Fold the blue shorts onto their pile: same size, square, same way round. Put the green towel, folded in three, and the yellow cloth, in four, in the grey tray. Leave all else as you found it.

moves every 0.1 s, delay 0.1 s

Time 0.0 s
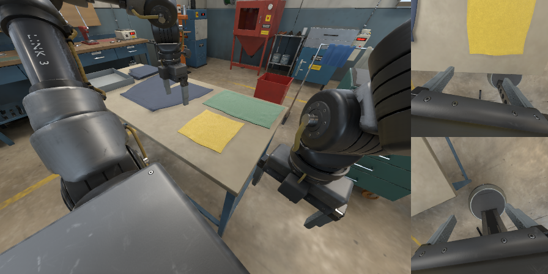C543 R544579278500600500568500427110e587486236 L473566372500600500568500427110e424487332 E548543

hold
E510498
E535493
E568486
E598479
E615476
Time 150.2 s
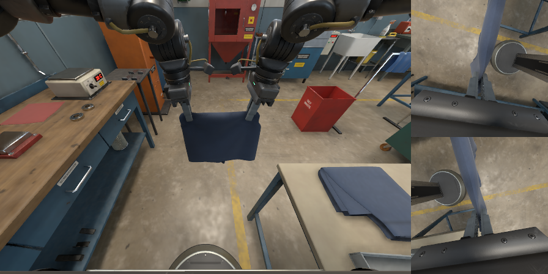C545 R538572340486599500499500600007e596494299 L489572339514599500502500400008e426494303 E500545

B573502503
R500499500500500500500 B573502501
B573502500
R500499499 B575502499
B575501498
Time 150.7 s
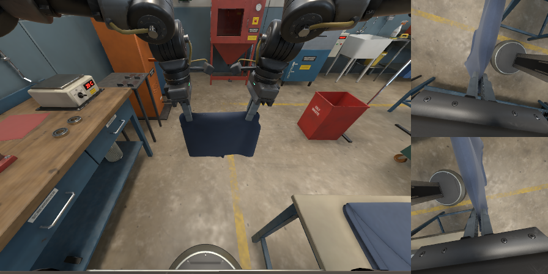C545 R538572340486599500499500600007e596494300 L489572339514599500502500400008e426494304 E500545

B572501497
B572501497
B567501498
B566501497
B560501498
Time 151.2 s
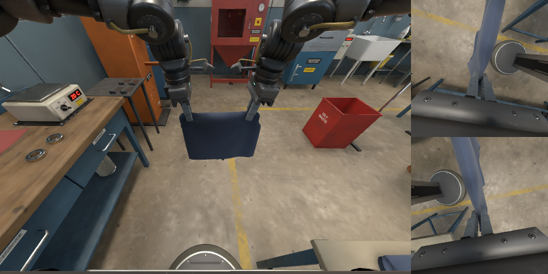C545 R538572340486599499499500600007e596494299 L489572339514599500502499400008e426494303 E500545

B558501498
B552500498
B548500497
B542500499
B536500500
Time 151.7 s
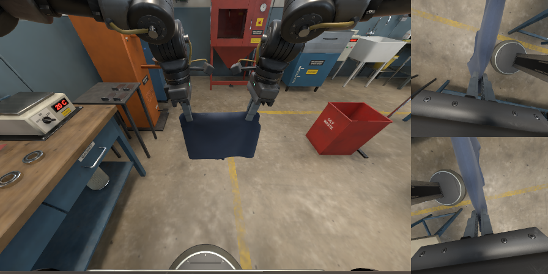C545 R538572340486599499499500600007e596494299 L489572339514599500502499400008e426494303 E500545

B530500499
B524500499
B517500500
B509500500
hold
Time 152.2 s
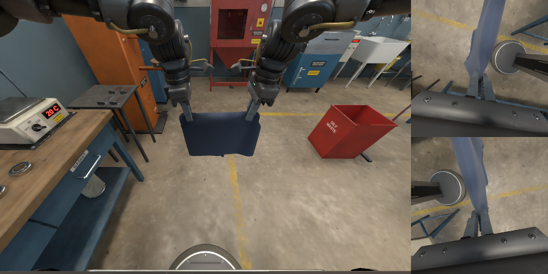C545 R538572340486599499499501600007e596494299 L489572339514599500502499400008e426494302 E500545

hold
hold
hold
hold
hold
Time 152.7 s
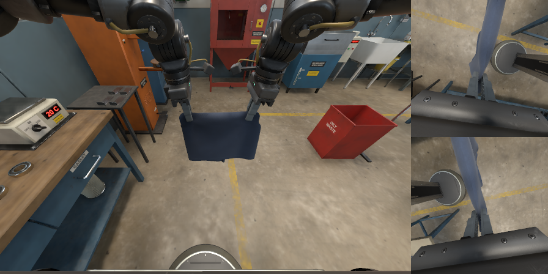C545 R538572340486599500499500600007e596494299 L489572339514599500502500400008e426494303 E500545

hold
hold
hold
hold
hold
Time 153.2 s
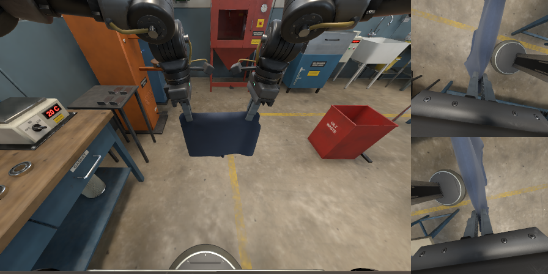C545 R538572340486599500499500600007e596494299 L489572339514599500502500400008e426494303 E500545

hold
hold
hold
hold
hold
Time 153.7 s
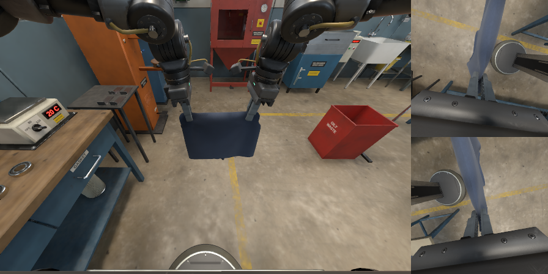C545 R538572340486599500499500600007e596494299 L489572339514599500502500400008e426494303 E500545

hold
hold
hold
hold
hold
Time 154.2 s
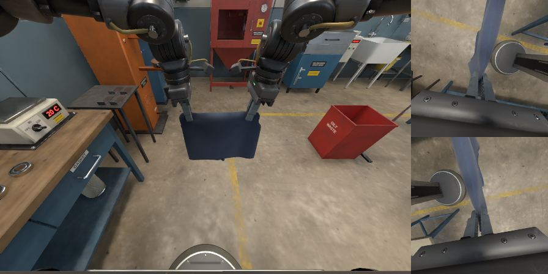C545 R538572340486599500499500600007e596494299 L489572339514599500502500400008e426494303 E500545

hold
hold
hold
hold
hold
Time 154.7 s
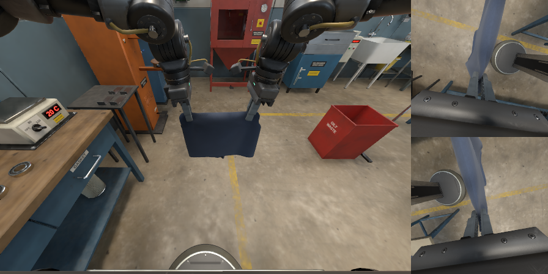C545 R538572340486599500499500600007e596494299 L489572339514599500502500400008e426494303 E500545

hold
hold
hold
hold
hold
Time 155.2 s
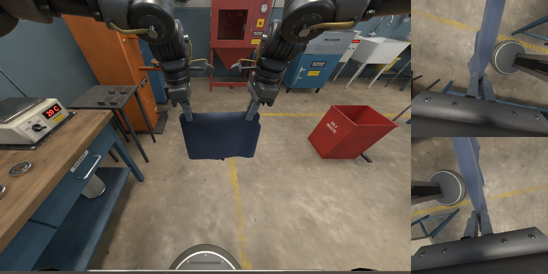C545 R538572340486599500499500600007e596494299 L489572339514599500502500400008e426494303 E500545

hold
hold
hold
B502500497
B505500492
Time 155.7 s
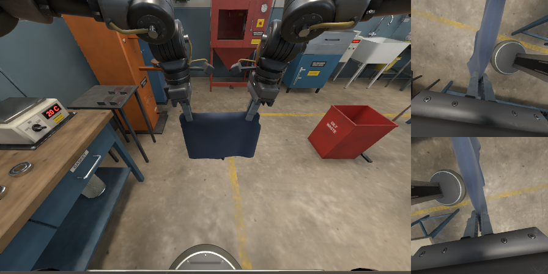C545 R538572340486599500499500600007e596494300 L489572339514599500502500400008e426494303 E500545

B510500484
B514500477
B518499470
R502500501 L502500501 B522499463
B527499457
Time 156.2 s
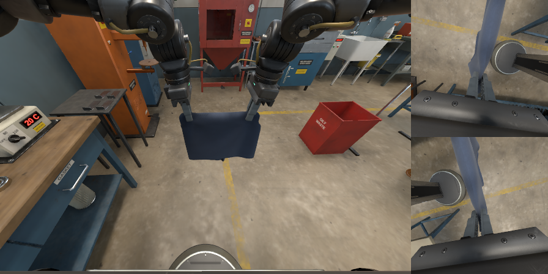C545 R538572340486599500499500600007e597494300 L489572339514599500502500400008e426494303 E500545

B531499452
B534498446
B538498440
R502500500 B541498436
B543497432
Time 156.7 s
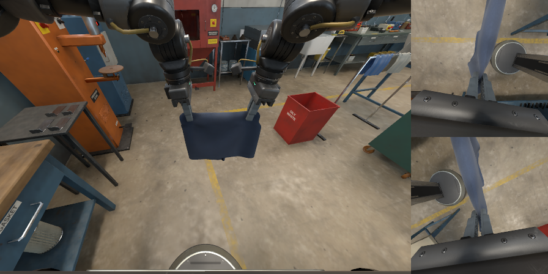C545 R538572340486599500499500600007e597494299 L489572339514599500502500400008e427494303 E500545

L501500500 B546497427
B549496424
B551496421
R502500501 B552496418
L502499500 B552496418
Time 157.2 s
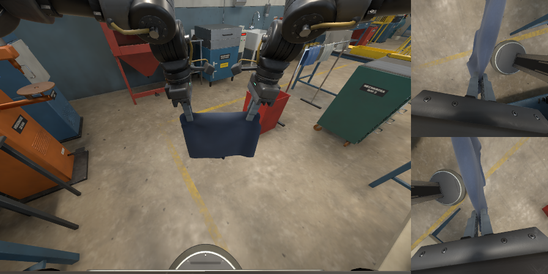C545 R538572340486599499499500600007e597494299 L489572339514599500502499400008e427494303 E500545

B554495415
B555495414
B554495417
B554495417
B554495417
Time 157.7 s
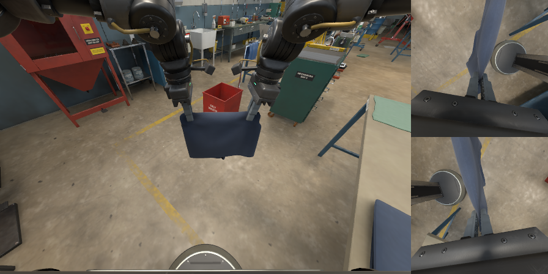C545 R539572340486599499499500600007e597494299 L490572339514599500502499400008e427494303 E500545

B552495419
B552495420
B550496423
B547496428
B545496430
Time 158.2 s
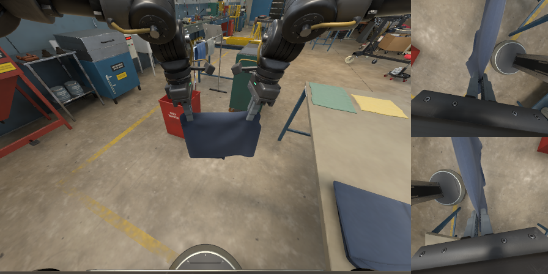C545 R538572340486599499499501600007e597494299 L489572339514599500502499400008e427494303 E500545

B543496433
B540497439
B536497445
R499499499 L499499499 B533497451
L498499498 B529498457
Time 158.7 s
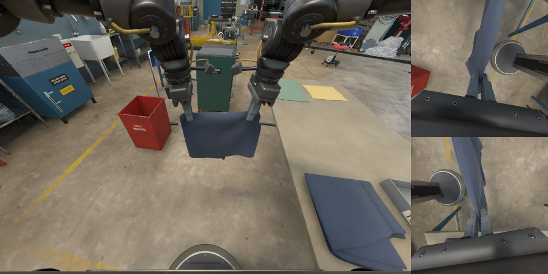C545 R538572340486599499499500600007e597494299 L489572339514599500502499400008e427494303 E500545

B525498465
B521498471
B517499476
L499499499 B512499484
R498499499 B508499489
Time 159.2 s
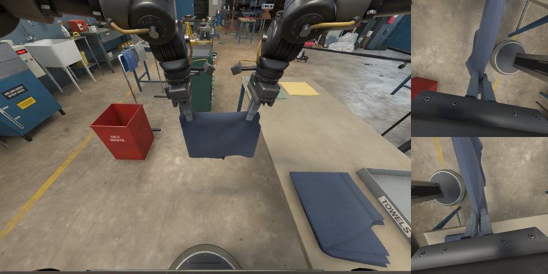C545 R538572340486599499499500600007e596494299 L489572339514599500502499400008e426494303 E500545

B504499494
B505499497
B511499498
B522499499
L501501503 B534499504
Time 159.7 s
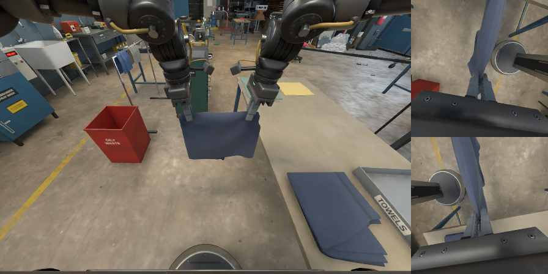C545 R538571341486599500499500600007e596494301 L489571340514599501502500400008e426494305 E500545

B544500508
B552500511
B558501510
B563501510
B566502509
